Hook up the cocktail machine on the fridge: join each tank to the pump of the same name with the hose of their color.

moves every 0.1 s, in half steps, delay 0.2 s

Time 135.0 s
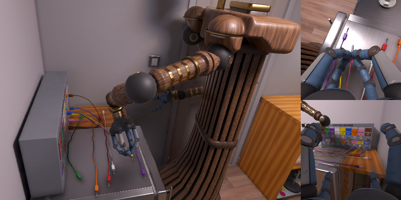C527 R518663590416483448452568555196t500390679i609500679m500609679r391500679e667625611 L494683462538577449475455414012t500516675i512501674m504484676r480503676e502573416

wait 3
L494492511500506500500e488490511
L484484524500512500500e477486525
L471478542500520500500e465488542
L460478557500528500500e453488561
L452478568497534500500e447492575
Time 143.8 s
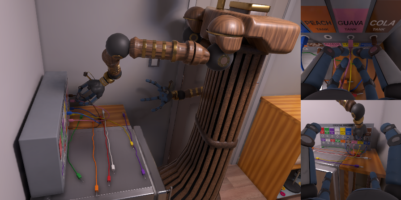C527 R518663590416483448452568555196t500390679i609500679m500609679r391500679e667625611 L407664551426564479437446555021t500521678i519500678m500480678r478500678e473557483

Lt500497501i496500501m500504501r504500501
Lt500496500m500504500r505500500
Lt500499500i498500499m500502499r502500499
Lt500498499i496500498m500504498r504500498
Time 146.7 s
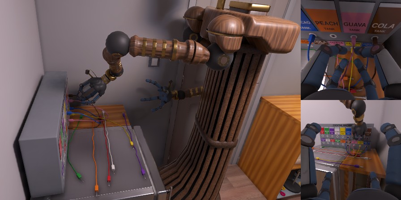C527 R518663591416483448452568555196t500390679i609500679m500609679r391500679e667625611 L412659549428564474433446550033t500526678i527500679m500474679r473500679e473554483

Re499502501 L563500413500466497500
L558502407499466499500
L552508404499466499500
L548512402500466497500
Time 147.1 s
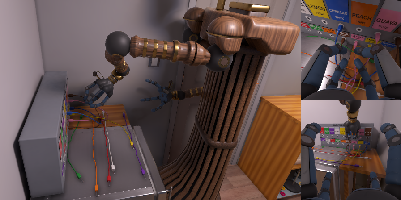C527 R518663590416483448452568555196t500390679i609500679m500609679r391500679e667625611 L427657534437566459423446533033t500526678i527500679m500473679r473500679e474553476

L544512401501466499500
L542514399500466500500
L541514398499466499500
L538514398500466497500e519512435
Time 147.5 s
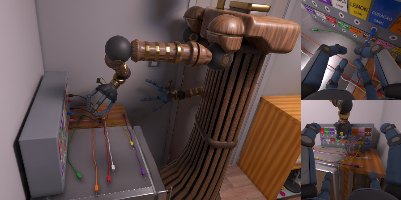C527 R518663590416483448452568555196t500390679i609500679m500609679r391500679e667625611 L437659512449567445416447513033t500526678i527500679m500473679r473500679e476556463

L534514399501468499500e523506437
L534514399500468500500t500504500i503500500m500497500r497500500
L532514398500468500500t500509500i509500500m500491500r492500500
L530516397501468499500t500514500i513500500m500486500r487500500
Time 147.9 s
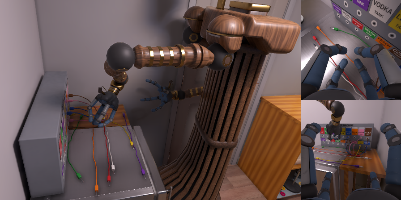C527 R518663590416483448452568555196t500390679i609500679m500609679r391500679e667625611 L446663489465567435415447491033t500526678i527500679m500473679r473500679e481559448

L528518399500466497500m500489500
L527518397501466499500e535504442
L524518397500468500500e538504442
L522518399500470500500e541508442
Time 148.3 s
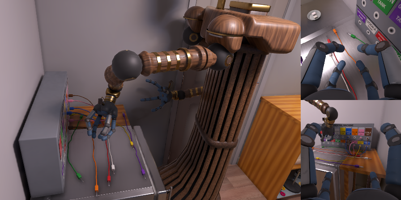C527 R518663590416483448452568555196t500390679i609500679m500609679r391500679e667625611 L453667466482568429420448470058t500539679i538500678m500462679r462500679e489561433

L521522400501468499500e544510442
L518522400501468501500e542512449
L514528407500472500500e536518460
L511530421500476500500e529520470
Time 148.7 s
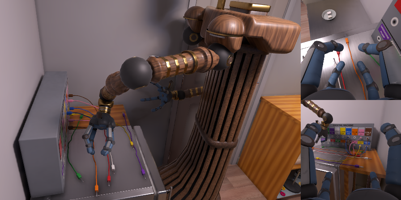C527 R518663590416483448452568555196t500390679i609500679m500609679r391500679e667625611 L458671446498569427428449453062t500541679i540500679m500459679r460500679e498563419

L507530446501482501500e517524483
L505522470501488501500
L503508489500494500500
L503502500
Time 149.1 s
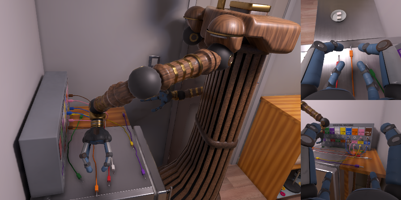C527 R518663590416483448452568556196t500390679i609500679m500609679r391500679e667625611 L461678426514569429440449439062t500541679i540500679m500459679r460500679e505567412

hold
hold
hold
hold
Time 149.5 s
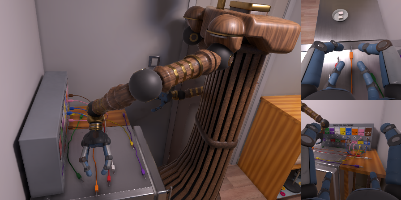C527 R518663590416483448452568555196t500390679i609500679m500609679r391500679e667625611 L461680423517570430442449436062t500541679i540500679m500459679r460500679e505568412

L500496503
L500496506
hold
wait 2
L504506490t500496500i496500500m500504500r504500500
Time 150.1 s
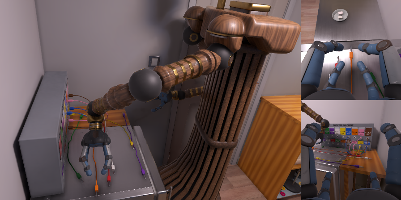C527 R518663590416483448452568555196t500390679i609500679m500609679r391500679e667625611 L461680424516570430442449436062t500541679i540500679m500459679r460500679e505568412

L508514476499498501500t500491500i490500500m500510500r510500500
L508526470t500499500i498500499m500503499r503500499
L508536473500498500500t500496498i493500497m500508497r508500497
L506540483t500496500i496500500m500504500r504500500
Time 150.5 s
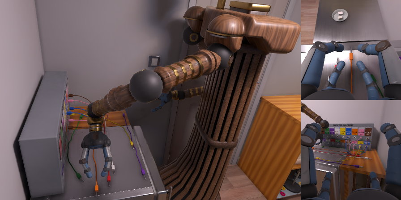C527 R518663590416483448452568555196t500390679i609500679m500609679r391500679e667625611 L462682421517569430443449436054t500537679i537500679m500463679r463500679e506569411

L503540494t500497501i498500501m500502501r502500501
L501530501t500498502i499500502m500501502r501500502
L501518504t500499500i499500500m500502500r502500500
L501512504t500495498i493500497m500507497r508500497
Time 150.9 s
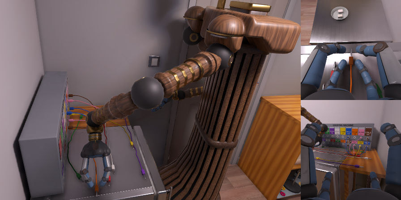C527 R518663590416483448452568556196t500390679i609500679m500609679r391500679e667625611 L462691417518569430443449435044t500532678i532500678m500469678r469500678e507575411

L501510504t500495500i496500500m500504500r504500500e493502507
L501506504t500490501i492500501m500508501r508500501e493502507
L500502506t500490501i491500502m500508502r508500502
L501502504t500489500i489500500m499509501r509499501
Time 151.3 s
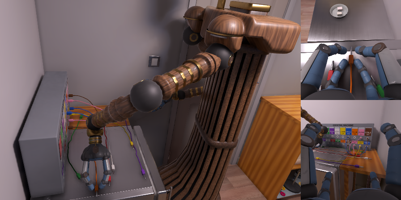C527 R518663590416483448452568555196t500390679i609500679m500609679r391500679e667625611 L462695417518569430443449435035t500528678i527500677m500474677r475500677e506578412

Lt500499498i498500498m499502498r502499498
L501500501t500499497i496500495m498504495r505498495
L501498501t500498497i495500495m498507494r507498494
L501490504t500497498
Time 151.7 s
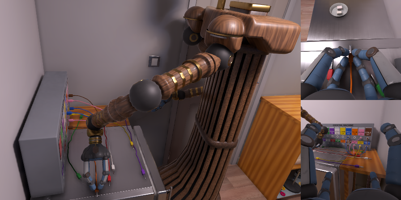C527 R518663590416483448452568555196t500390679i609500679m500609679r391500679e667625611 L462696418517569430443449435018t500517679i518500679m502480679r481502680e506578413

L503482506i498500499
L501472507
L498464510
L498456513
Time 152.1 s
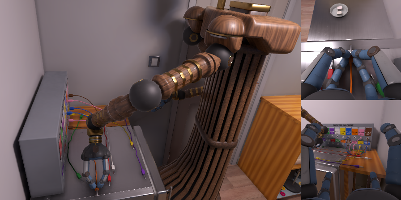C527 R518663590416483448452568555196t500390679i609500679m500609679r391500679e667625611 L462694418517569430443449435014t500516676i514500674m503482676r482503676e506577412

L500454511
L500462508
L501476507
hold
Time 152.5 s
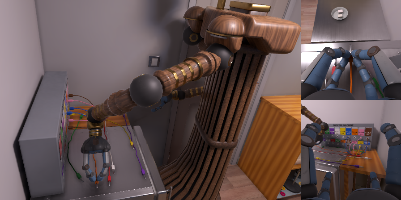C527 R518663590416483448452568555196t500390679i609500679m500609679r391500679e667625611 L462687420517570430443449435014t500516675i514500674m503482676r482503676e506572411

hold
L501498501
hold
hold
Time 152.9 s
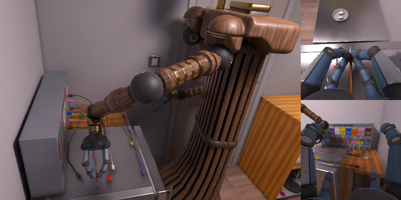C527 R518663590416483448452568555196t500390679i609500679m500609679r391500679e667625611 L461683421517570430443449435014t500516675i514500674m503482676r482503676e507570411

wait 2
L503482503
L506464503499502501500e502472496
L511442506499506501500e504454490
Re500504500 L515426510499508499500e510444488
L518410510499506499500e513438488
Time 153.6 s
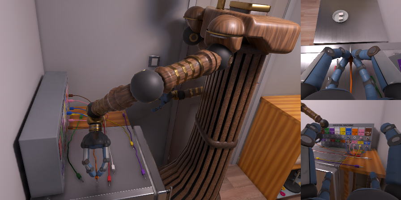C527 R518663590416483448452568555196t500390679i609500679m500609679r391500679e667625611 L462679421517569430443449436014t500516675i514500674m503482676r482503676e507567410

L518400508497506500500e514428489
L520402509499508499500
L518398510497508497500
L517400509496508498500
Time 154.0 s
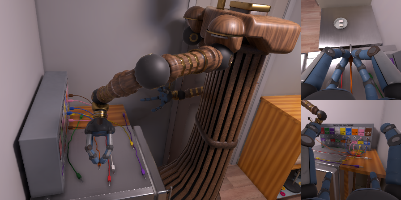C527 R518663590416483448452568555196t500390679i609500679m500609679r391500679e667625611 L465660422512569428439448440014t500516675i514500674m503482676r482503676e510553407

L517400509497508500500e523426498
L515400507497506500500e524420502
L517398509497506497500e527426502
L517398509497508497500e532430502
